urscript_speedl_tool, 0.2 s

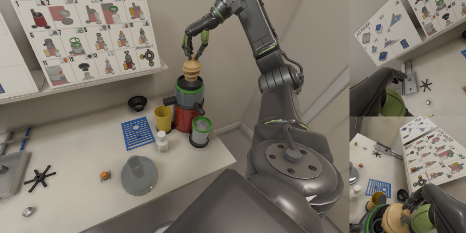R 70 228 542, -7 100 0, -99 -7 8, 10, tips 15 33 124, 21 58 126, 4 57 125, -13 51 122, -27 53 110. L -401 181 94, 0 100 0, 64 0 -77, 96, tips 15 12 123, 21 -106 124, 4 -106 125, -13 -107 122, -28 -104 102. Base. Head -40 46. Camera 604, 0 72 70, 100 0 0

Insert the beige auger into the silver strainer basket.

speedl(in_tool([0.001, 0.006, 0.014, 0.00, -0.03, -0.09]), a=5) # right
rq_move(255) # right
set_thumb([0.000, 0.000, 0.000]) # right
set_index([0.000, 0.000, 0.000]) # right
set_middle([0.000, 0.000, 0.000]) # right
set_ring([0.000, 0.000, 0.000]) # right
set_little([0.000, 0.000, 0.000]) # right
speedl(in_tool([0.000, 0.000, 0.000, 0.00, 0.00, 0.00]), a=5) # left
rq_move(0) # left
set_thumb([0.000, 0.000, 0.000]) # left
set_index([0.000, 0.000, 0.000]) # left
set_middle([0.000, 0.000, 0.000]) # left
set_ring([0.000, 0.000, 0.000]) # left
set_little([0.000, 0.000, 0.000]) # left
set_base([0.000, 0.000, 0.00])
set_head([0.00, 0.00])
